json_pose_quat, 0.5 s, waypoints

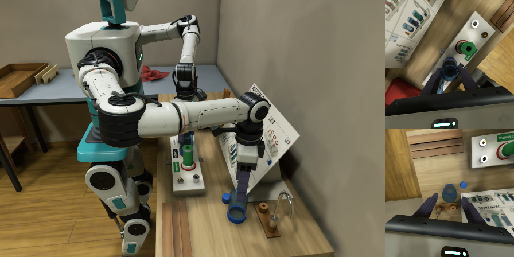R 448 -435 131, -1 0 -100, 24 97 0, 76. L 310 -127 120, 0 0 -100, -68 -73 0, 54. Base. Camera 260 -941 648, 8 85 -52, 100 -9 0
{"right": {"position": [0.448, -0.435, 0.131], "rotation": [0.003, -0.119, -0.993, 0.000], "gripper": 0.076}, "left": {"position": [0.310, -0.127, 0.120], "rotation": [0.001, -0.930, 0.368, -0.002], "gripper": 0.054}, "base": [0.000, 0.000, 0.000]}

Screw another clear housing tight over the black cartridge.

{"left": {"position": [0.311, -0.127, 0.119], "rotation": [0.001, -0.632, 0.775, 0.002], "gripper": 0.047}}
